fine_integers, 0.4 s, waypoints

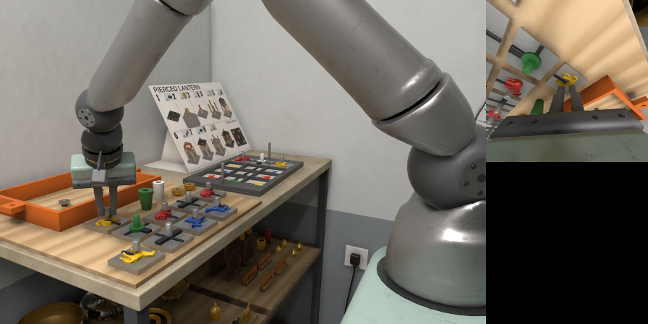R 639 35 48, 28 -25 -93, 67 74 0, 12. Base. Camera 52 559 328, 46 -86 -24, -88 -47 1
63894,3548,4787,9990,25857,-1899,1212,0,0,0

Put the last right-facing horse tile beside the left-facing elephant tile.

63887,2869,7572,9990,25860,-1896,12,-9,0,0
